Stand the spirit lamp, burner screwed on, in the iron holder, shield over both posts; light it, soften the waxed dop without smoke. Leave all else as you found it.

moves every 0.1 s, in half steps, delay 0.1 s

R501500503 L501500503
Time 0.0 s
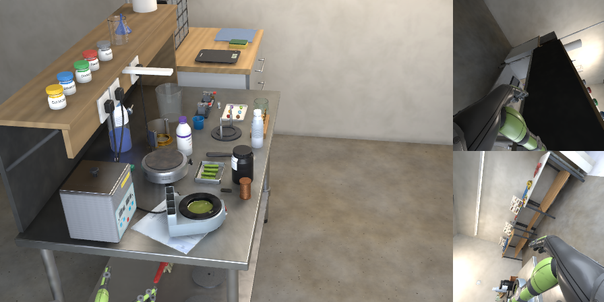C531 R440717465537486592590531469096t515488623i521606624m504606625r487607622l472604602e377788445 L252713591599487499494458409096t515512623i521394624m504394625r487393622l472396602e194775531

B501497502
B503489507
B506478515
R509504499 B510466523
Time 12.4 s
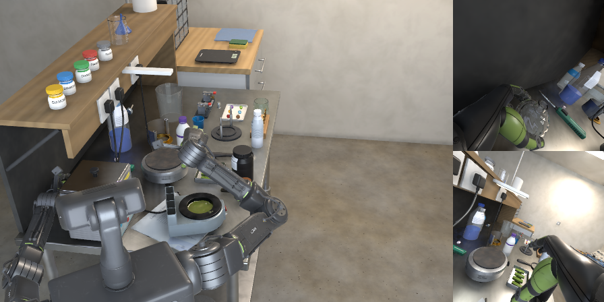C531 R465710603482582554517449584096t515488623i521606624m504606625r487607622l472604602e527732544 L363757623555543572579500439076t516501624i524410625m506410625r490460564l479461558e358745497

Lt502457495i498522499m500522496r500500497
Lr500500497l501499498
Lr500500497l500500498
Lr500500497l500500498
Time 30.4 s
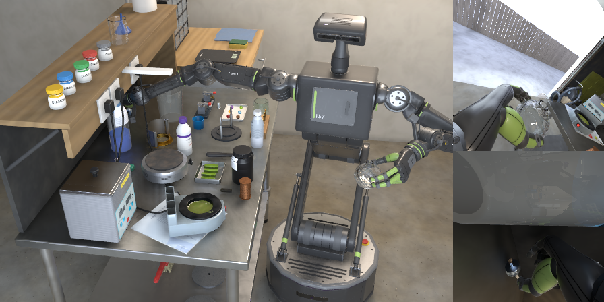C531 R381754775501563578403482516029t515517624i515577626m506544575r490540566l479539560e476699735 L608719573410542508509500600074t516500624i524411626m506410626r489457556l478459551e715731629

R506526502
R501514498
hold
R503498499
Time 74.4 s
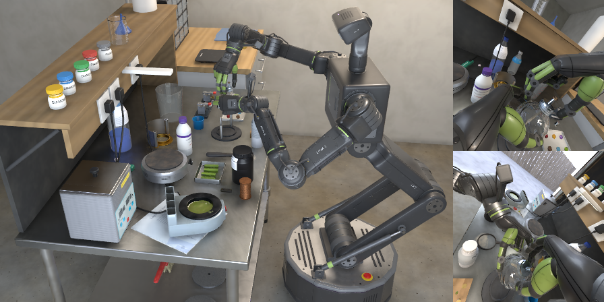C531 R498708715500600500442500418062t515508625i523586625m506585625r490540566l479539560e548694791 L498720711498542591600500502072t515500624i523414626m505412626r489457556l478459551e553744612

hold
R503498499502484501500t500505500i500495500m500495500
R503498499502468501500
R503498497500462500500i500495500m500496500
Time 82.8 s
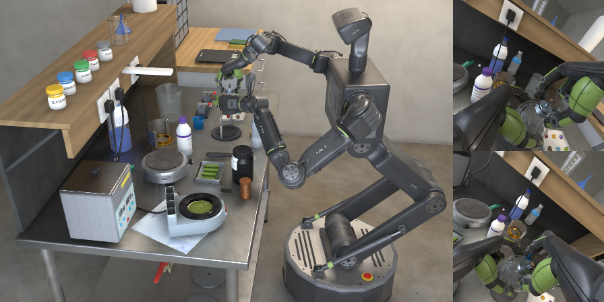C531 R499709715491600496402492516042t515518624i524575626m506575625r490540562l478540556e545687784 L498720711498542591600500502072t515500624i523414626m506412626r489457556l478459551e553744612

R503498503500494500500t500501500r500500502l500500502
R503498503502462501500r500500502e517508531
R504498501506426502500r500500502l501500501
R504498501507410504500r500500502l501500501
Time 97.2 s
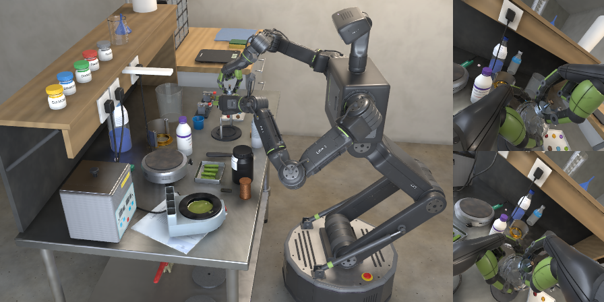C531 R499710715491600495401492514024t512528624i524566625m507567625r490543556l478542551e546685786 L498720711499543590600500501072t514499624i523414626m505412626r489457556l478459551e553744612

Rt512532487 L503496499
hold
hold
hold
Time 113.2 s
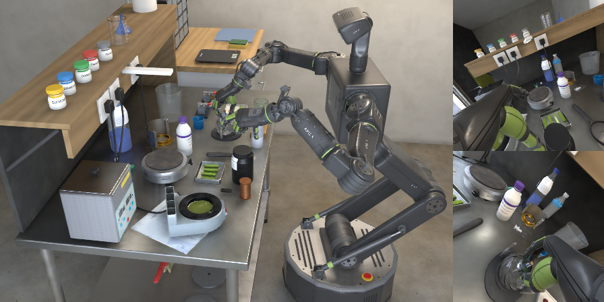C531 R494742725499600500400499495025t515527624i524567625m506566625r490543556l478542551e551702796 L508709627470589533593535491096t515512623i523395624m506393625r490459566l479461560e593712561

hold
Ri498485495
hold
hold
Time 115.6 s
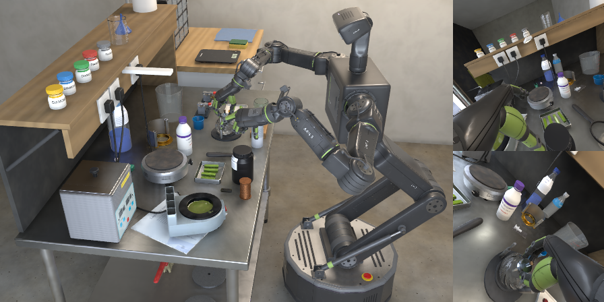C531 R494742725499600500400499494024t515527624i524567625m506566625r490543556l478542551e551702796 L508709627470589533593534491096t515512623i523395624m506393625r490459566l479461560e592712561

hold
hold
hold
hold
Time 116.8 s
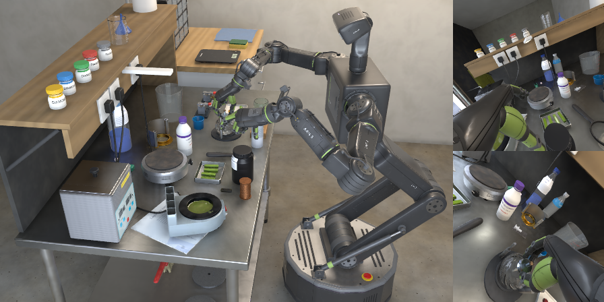C531 R494742725499600500400499495025t515527624i524567625m506566625r490543556l478542551e551702796 L508709627470589533593534491096t515512623i523395624m506393625r490459566l479461560e592712561

Rt500497500i500503500m500504500
Rt500494500i500506500m500507500r500500501l500499501
Rt500493500i500508500m500508500r500498504l501498503
Rt500495500i500504500m500504500r500499503l501498505
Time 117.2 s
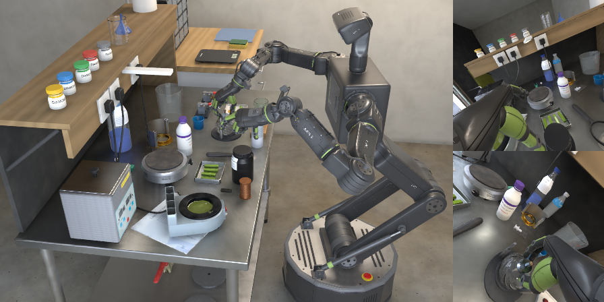C531 R494742725500600500400500495036t515522624i524572625m506572625r490543557l478542552e551702796 L508709627470589533593534491096t515512623i523395624m506393625r490459566l479461560e592712561

Rt500499500r500498506l500499503
Ri499499500
Rr500500504l500500502
Rr500500502
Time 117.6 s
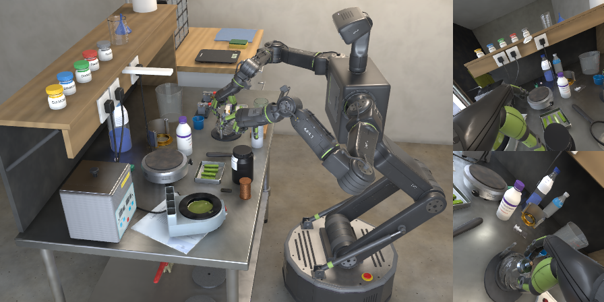C531 R494742725500600500400500495041t515519624i524575625m506575625r490540563l478540555e551702796 L508709627470589533593534491096t515512623i523395624m506393625r490459566l479461560e593712561

Rr500500502
Rr500500502l500500502
hold
hold
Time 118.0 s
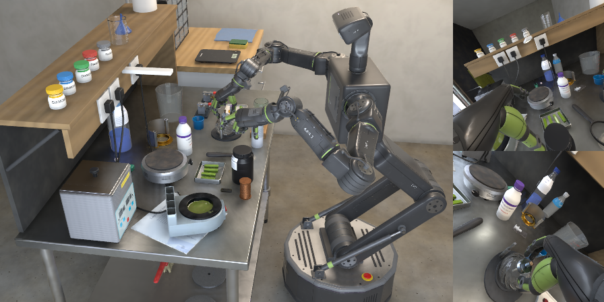C531 R494742725500600500400499495040t515519624i523574625m506575625r490540566l478540558e551702796 L508709627470589533593534491096t515512623i523395624m506393625r490459566l479461560e593712561

hold
Rl501499501
hold
hold
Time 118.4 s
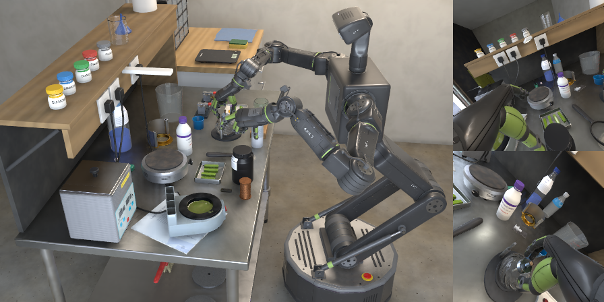C531 R494742725499600500400499495040t515519624i523574625m506575625r490541566l478539559e551702796 L508709627470589533593534491096t515512623i523395624m506393625r490459566l479461560e593712561

hold
hold
hold
hold
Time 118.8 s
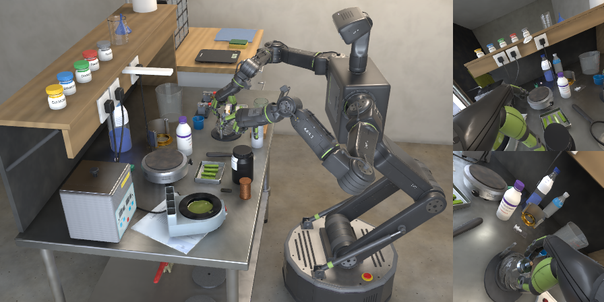C531 R494742725499600500400499495040t515519624i523574625m506575625r490541566l479539560e551702796 L508709627470589533593534491096t515512623i523395624m506393625r490459566l479461560e593712561

hold
hold
hold
hold
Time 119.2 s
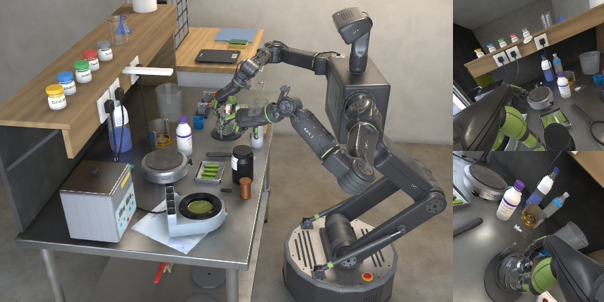C531 R494742725499600500400499495040t515519624i523574625m506575625r490541566l479539560e551702796 L508709627470589533593534491096t515512623i523395624m506393625r490459566l479461560e593712561

hold
hold
R502478501
R502456501
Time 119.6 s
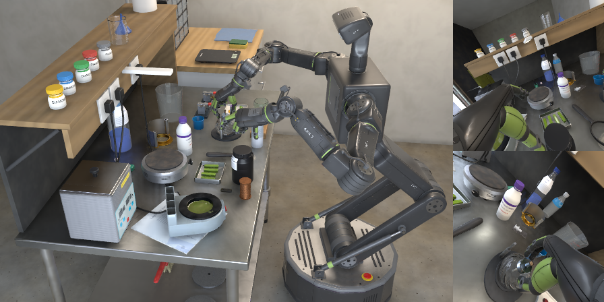C531 R494742725500600500400500495040t515519624i523574625m506575625r490541566l479539560e551702796 L508709627470589533593534491096t515512623i523395624m506393625r490459566l479461560e593712561

R502444501
R501450503
R501466503
hold
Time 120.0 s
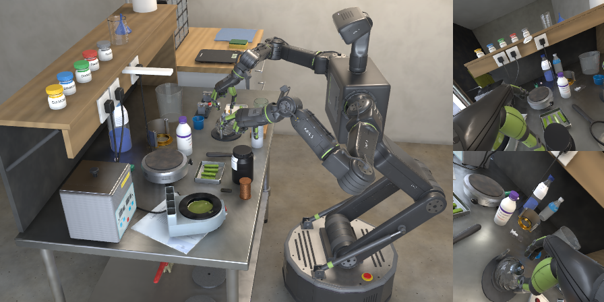C531 R494731725499600500400499495040t515519624i523574625m506575625r490541566l479539560e550697795 L508709627470589533593534491096t515512623i523395624m506393625r490459566l479461560e593712561

hold
hold
hold
hold
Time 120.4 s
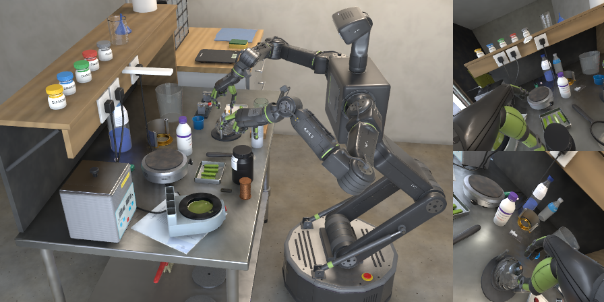C531 R494731725500600500400500495040t515519624i523574625m506575625r490541566l479539560e550697795 L508709627470589533593534491096t515512623i523395624m506393625r490459566l479461560e593712561

hold
Rt500498500i500504500m500501500
Rt499484501i500520498m500511500r499501505l500500502
Rt498466496i499538492m500528497r498511532l500501518
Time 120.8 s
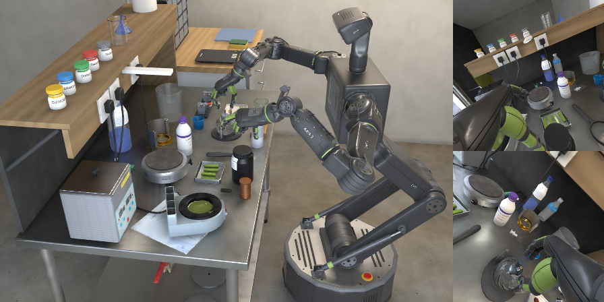C531 R494731725500600500400500495051t515514625i523582625m506578625r490541567l479539560e550697795 L508709627470589533593534491096t515512623i523395624m506393625r490459566l479461560e593712561

Rt499455487i498543485m499544489r497548548l496524542
Rt501463483i498534484m498539486r497584530l490564536
Rt500479485r500569506l491578506
Rt501492492m499512492r501535492l494556483
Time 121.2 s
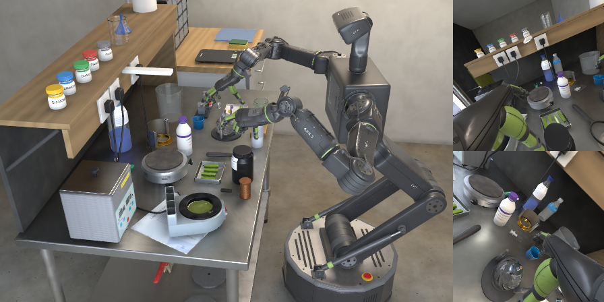C531 R494731725500600500400500495096t515469612i522626610m505622613r486606615l471584606e550697795 L508709627470589533593534491096t515512623i523395624m506393625r490459566l479461560e593712561

Rt500497497r501515492l500524482
Rm500503498r500509495l501508491
Rl501504495
hold
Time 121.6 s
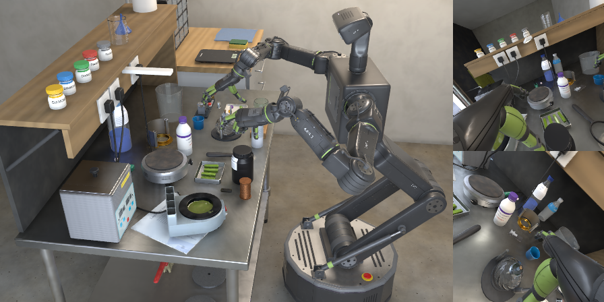C531 R494731725500600500400499495096t515464607i521630607m504630608r488630605l470622587e550697795 L508709627470589533593534491096t515512623i523395624m506393625r490459566l479461560e593712561

hold
hold
hold
hold
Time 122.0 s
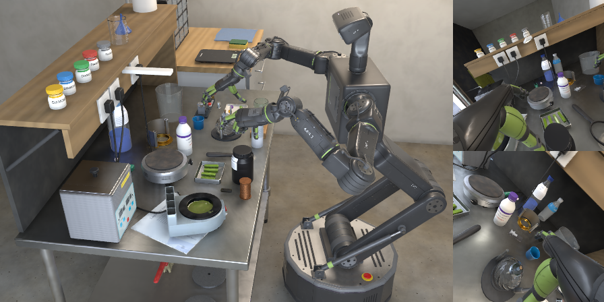C531 R494731725500600500400500495096t515464607i521630607m504630608r488631604l469625583e550697795 L508709627470589533593534491096t515512623i523395624m506393625r490459566l479461560e593712561

hold
hold
hold
hold
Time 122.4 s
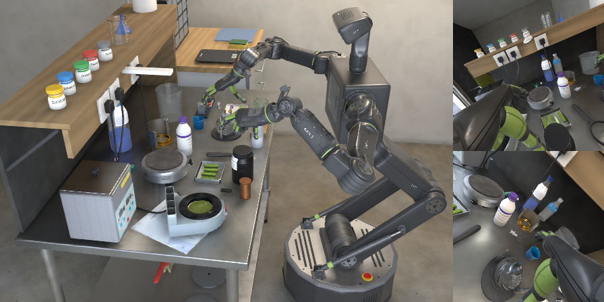C531 R494731725500600500400500495096t515464607i521630607m504630608r488631604l469625583e550697795 L508709627470589533593534491096t515512623i523395624m506393625r490459566l479461560e593712561

hold
hold
hold
hold
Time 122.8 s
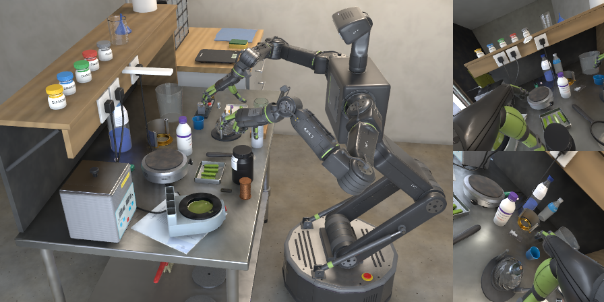C531 R494731725500600500400500495096t515464607i521630607m504630608r488631604l469625583e550697795 L508709627470589533593534491096t515512623i523395624m506393625r490459566l479461560e593712561

R460504493507486504500t500505505i500494505m500495505r500495504l501496505
R420508486515474511500
R405512483517470512500i500494505m500495505r500495504l501495505e470500456
R408512484516468514500t500503502m500496503r500496504l501497504e472498457
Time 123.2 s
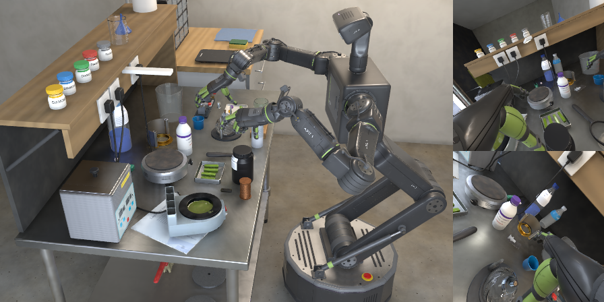C531 R483733723495600506402496482096t515468611i521625612m504626613r488626608l470622588e548698791 L508709627470589533593534491096t515512623i523395624m506393625r490459566l479461560e593712561

R418508487518468517500t500503502i500498502
R428508488518468517500t500501500i500498501
R437510487518470517500t500507504i500494503m500496501
R445508488518470517500t500501500i500499500m500499500
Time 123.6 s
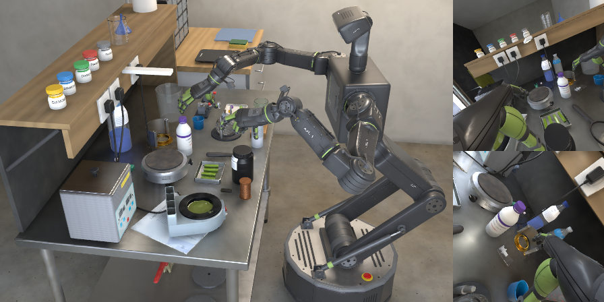C531 R465735720483597517409491459096t515470612i521621614m504623615r488623611l471619590e543698783 L508709627470589533593535491096t515512623i523395624m506393625r490459566l479461560e593711561

R453508488517470518500t500505503i500497502m500498501
R458510488519472519500t500510505i500495502m500497501
R458512488520472517500t501512506i499493503m500496501
R456512487520472517500t500494497i500505497m500503499
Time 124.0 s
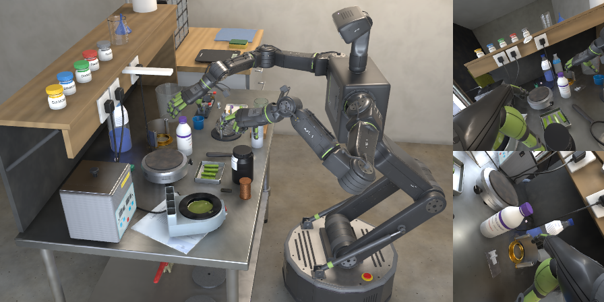C531 R452738717465590526423488437096t515482619i521614617m504618616r488623611l471619590e539700776 L508709627470589533593534491096t515512623i523395624m506393625r490459566l479461560e593711561

R452510486520472517500
R448508487520472517500
R449508487520472517500
R455506489520472517500
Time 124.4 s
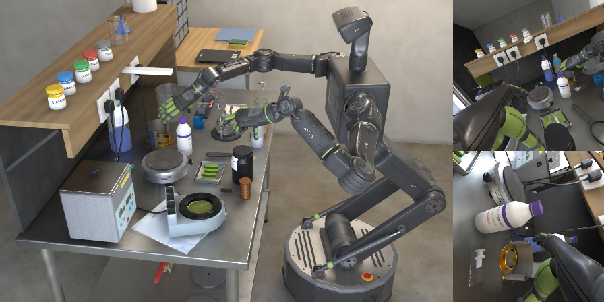C531 R442739715451582530437490423096t515472614i521621614m504622615r488623611l471619590e537702770 L508709627470589533593534491096t515512623i523395624m506393625r490459566l479461560e593711561

R460504488520472517500
R465502490518470517500
R469500492518470517500
R472498495518472517500
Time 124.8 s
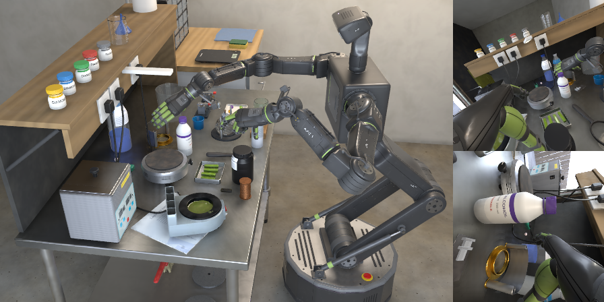C531 R433741712436571528456496410096t515471614i521622614m504623615r488623611l471619590e535703763 L508709627470589533593534491096t515512623i523395624m506393625r490459566l479461560e593711561

R484498497511482510500
hold
hold
hold
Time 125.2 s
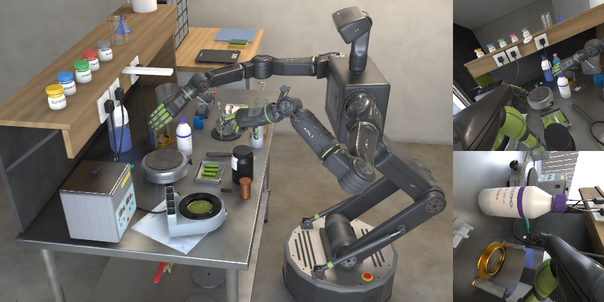C531 R429740711429566526466501406096t515471614i521622614m504623615r488623611l471619590e535705760 L508709627470589533593534491096t515512623i523395624m506393625r490459566l479461560e593711561

hold
hold
hold
hold
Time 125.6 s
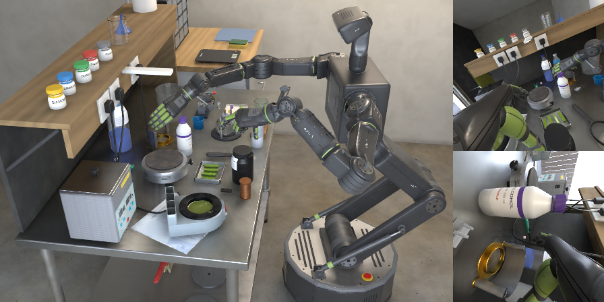C531 R429740711429566526466500406096t515471614i521622614m504623615r488623611l471619590e535705760 L508709627470589533593534491096t515512623i523395624m506393625r490459566l479461560e593711561

hold
hold
hold
hold
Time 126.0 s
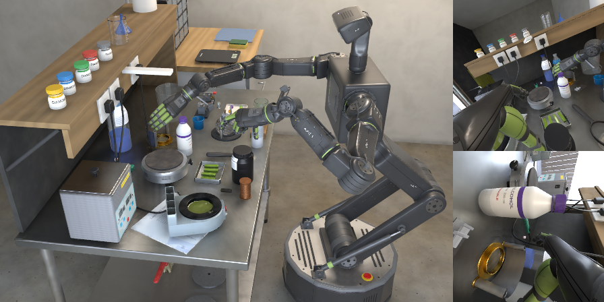C531 R429740711429566526466500406096t515471614i521622614m504623615r488623611l471619590e535705760 L508709627470589533593534491096t515512623i523395624m506393625r490459566l479461560e593711561

hold
hold
hold
hold
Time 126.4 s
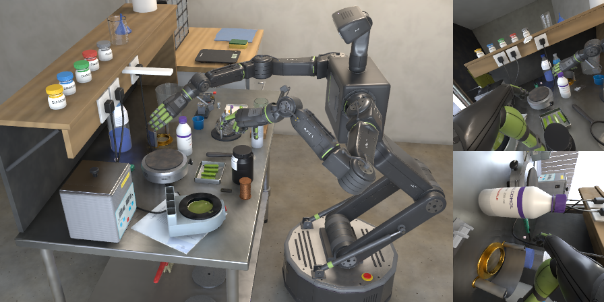C531 R429740711429566526466500406096t515471614i521622614m504623615r488623611l471619590e535705760 L508709627470589533593534491096t515512623i523395624m506393625r490459566l479461560e593711561

hold
hold
hold
hold
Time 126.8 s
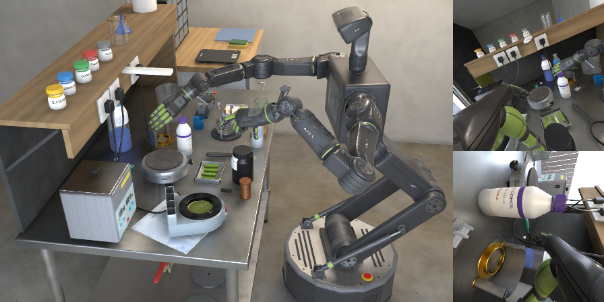C531 R429740711429566526466500406096t515471614i521622614m504623615r488623611l471619590e535705760 L508709627470589533593534491096t515512623i523395624m506393625r490459566l479461560e593711561

hold
hold
hold
hold
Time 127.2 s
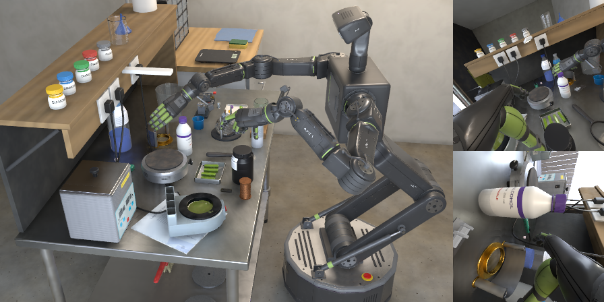C531 R429740711429566526466500406096t515471614i521622614m504623615r488623611l471619590e535705760 L508709627470589533593534491096t515512623i523395624m506393625r490459566l479461560e593711561

hold
hold
hold
hold
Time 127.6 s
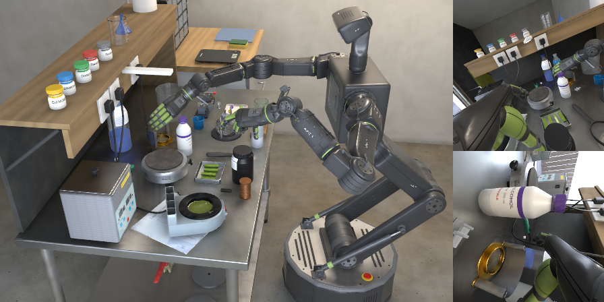C531 R429740711429566526466500406096t515471614i521622614m504623615r488623611l471619590e535705760 L508709627470589533593534491096t515512623i523395624m506393625r490459566l479461560e593711561

hold
hold
R494516504
R485532508
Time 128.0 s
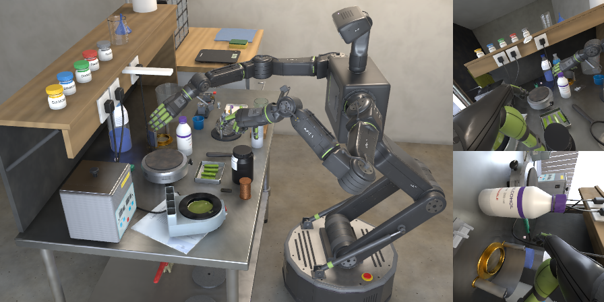C531 R429742712429566526466500406096t515471614i521622614m504623615r488623611l471619590e535706759 L508709627470589533593534491096t515512623i523395624m506393625r490459566l479461560e593711561

R482540509
R484536509
R489528509
R492520506
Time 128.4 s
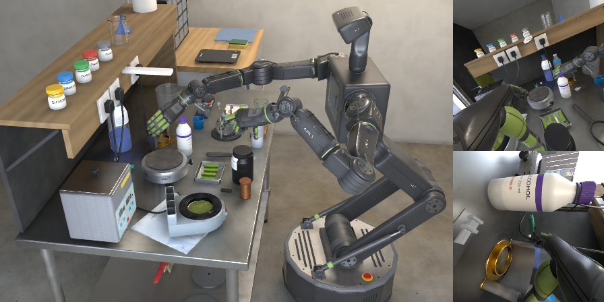C531 R425749713430566526466501406096t515471614i521622614m504623615r488623611l471619590e534709754 L508709627470589533593534491096t515512623i523395624m506393625r490459566l479461560e593711561

R497510503
hold
Rt501500500
hold
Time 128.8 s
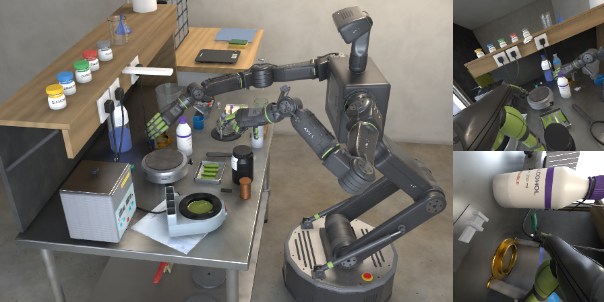C531 R424752713430566526466501406096t515471613i521622614m504623615r488623611l471619590e534711751 L508709627470589533593534491096t515512623i523395624m506393625r490459566l479461560e593711561

hold
hold
R504496501
Rt501501500
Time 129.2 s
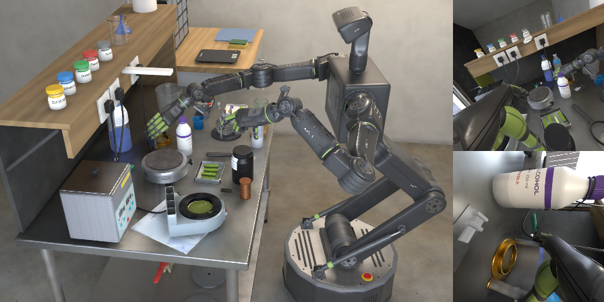C531 R424751713429566526466501406096t515471613i521622614m504623615r488623611l471619590e534711751 L508709627470589533593534491096t515512623i523395624m506393625r490459566l479461560e593711561

hold
Rt500500499
hold
Rt501499499
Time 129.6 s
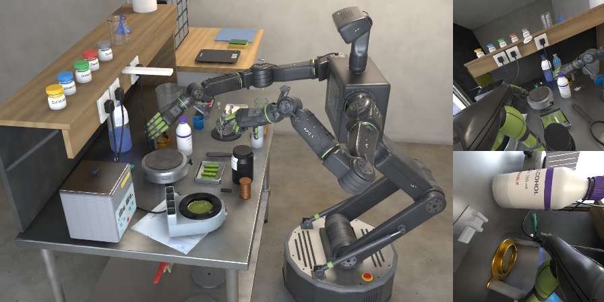C531 R424751713429566526466501406096t513472614i521622614m504623615r488623611l471619590e534711751 L508709627470589533593534491096t515512623i523395624m506393625r490459566l479461560e593711561

hold
hold
Rt503499499
Rt502499500i500496503m500495504r500494504l501496503
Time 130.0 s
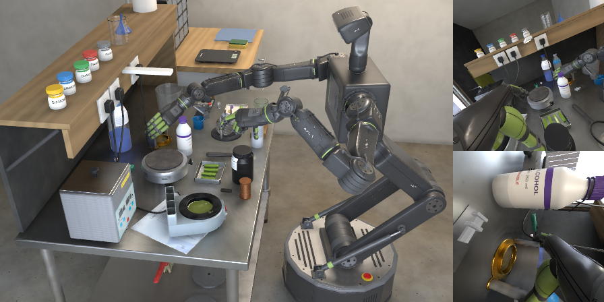C531 R424751713429566526466501406096t514472614i521622614m504623615r488623611l471619590e534711751 L508709627470589533593534491096t515512623i523395624m506393625r490459566l479461560e593711561

hold
Ri500496503m500495504r500494504l501497503
Ri500496503m500494504r500495503l500498503
Ri500501500m500494504r500495503l500497503
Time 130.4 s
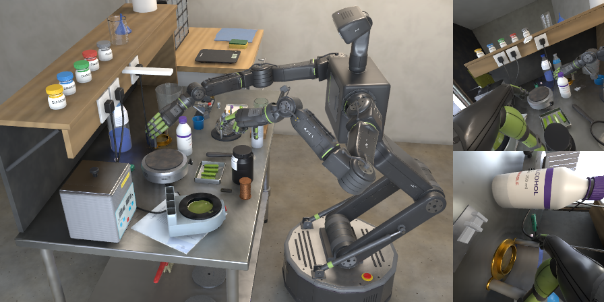C531 R424751713429566526466501406096t516471614i521618617m504616620r488616616l472615594e534711751 L508709627470589533593534491096t515512623i523395624m506393625r490459566l479461560e593711561

Rm500494503r500495503l500495504
Rm500494503r500496503l500495503
Rt499504502i500496502m500498501r500497502l500496503
Rt500513506i500491504m500495500
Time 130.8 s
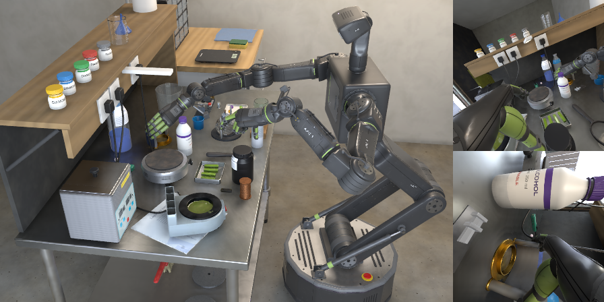C531 R424751713429566526466501406096t516471614i521619616m504612623r488611620l473607600e534711751 L508709627470589533593534491096t515512623i523395624m506393625r490459566l479461560e593711561

Rt500521508i500486505m500492500
Rt501521507i499487504m500491501
Rt500519506i499486505m500488503r500498501l500499501
Rt500520506i499484506m500487503r500496501l500497502
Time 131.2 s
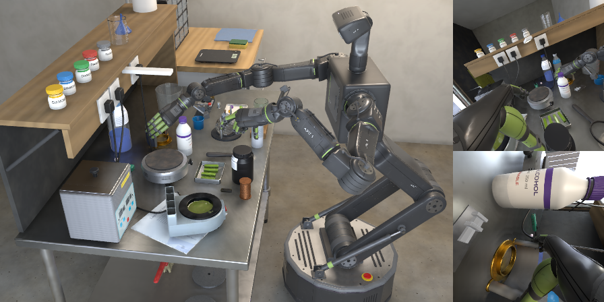C531 R424751713429566526466501406096t516480619i521614618m504610623r488609620l472607601e534711751 L508709627470589533593534491096t515512623i523395624m506393625r490459566l479461560e593711561

Rt500520505m500486503
hold
Rr500496501
hold
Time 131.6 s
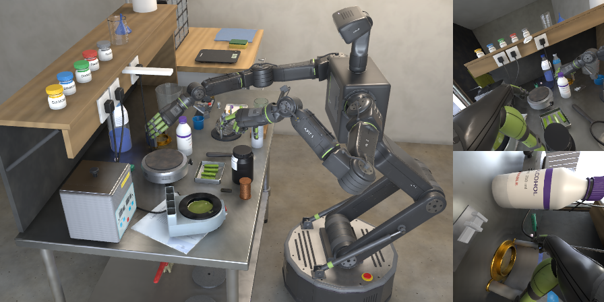C531 R424751713429566527466501406096t516481619i521614619m504610624r487607621l472604603e534711751 L508709627470589533593534491096t515512623i523395624m506393625r490459566l479461560e593711561

Rt499518504
hold
hold
hold
